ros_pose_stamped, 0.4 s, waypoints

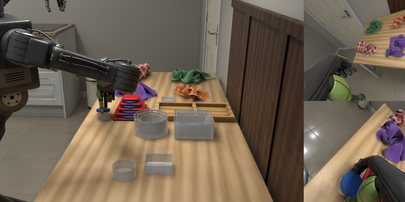R 382 -67 46, -12 -16 -98, 58 79 -20, 56, tips 15 10 124, 24 81 125, 7 82 126, -10 41 61, -22 40 55. L 398 372 445, 0 0 -100, -100 0 0, 55, tips 15 -12 124, 21 -82 126, 4 -82 125, -12 -83 122, -27 -84 109. Base. Camera -258 -1211 591, 58 72 -37, 78 -63 0
right_pose: {position: {x: 0.3821, y: -0.0671, z: 0.0457}, orientation: {x: -0.310, y: -0.945, z: 0.096, w: 0.032}}
right_gripper: {position: 0.0562}
right_thumb: {thumb_x: 0.0149, thumb_y: 0.0103, thumb_z: 0.1243}
right_index: {index_x: 0.0238, index_y: 0.0812, index_z: 0.1253}
right_middle: {middle_x: 0.0065, middle_y: 0.0819, middle_z: 0.1255}
right_ring: {ring_x: -0.0095, ring_y: 0.0408, ring_z: 0.0612}
right_little: {little_x: -0.0216, little_y: 0.0400, little_z: 0.0553}
left_pose: {position: {x: 0.3984, y: 0.3723, z: 0.4453}, orientation: {x: 0.707, y: -0.707, z: 0.000, w: 0.002}}
left_gripper: {position: 0.0549}
left_thumb: {thumb_x: 0.0150, thumb_y: -0.0119, thumb_z: 0.1241}
left_index: {index_x: 0.0209, index_y: -0.0819, index_z: 0.1257}
left_middle: {middle_x: 0.0041, middle_y: -0.0817, middle_z: 0.1254}
left_ring: {ring_x: -0.0124, ring_y: -0.0827, ring_z: 0.1216}
left_little: {little_x: -0.0274, little_y: -0.0844, little_z: 0.1092}
base: {forward: 0.0000, left: 0.0000, turn_left: 0.000}

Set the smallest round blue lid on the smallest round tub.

right_pose: {position: {x: 0.3807, y: -0.0681, z: 0.0376}, orientation: {x: -0.310, y: -0.944, z: 0.108, w: 0.032}}
right_gripper: {position: 0.0414}
right_thumb: {thumb_x: 0.0149, thumb_y: 0.0148, thumb_z: 0.1242}
right_index: {index_x: 0.0240, index_y: 0.0791, index_z: 0.1251}
right_middle: {middle_x: 0.0065, middle_y: 0.0796, middle_z: 0.1252}
right_ring: {ring_x: -0.0095, ring_y: 0.0409, ring_z: 0.0612}
right_little: {little_x: -0.0214, little_y: 0.0400, little_z: 0.0551}
left_pose: {position: {x: 0.3981, y: 0.3719, z: 0.4456}, orientation: {x: 0.707, y: -0.707, z: -0.001, w: 0.001}}
left_thumb: {thumb_x: 0.0151, thumb_y: -0.0116, thumb_z: 0.1242}
left_index: {index_x: 0.0209, index_y: -0.0821, index_z: 0.1257}
left_middle: {middle_x: 0.0041, middle_y: -0.0815, middle_z: 0.1254}
left_ring: {ring_x: -0.0124, ring_y: -0.0825, ring_z: 0.1216}
left_little: {little_x: -0.0280, little_y: -0.0850, little_z: 0.1094}
base: {forward: 0.0000, left: 0.0002, turn_left: 0.000}
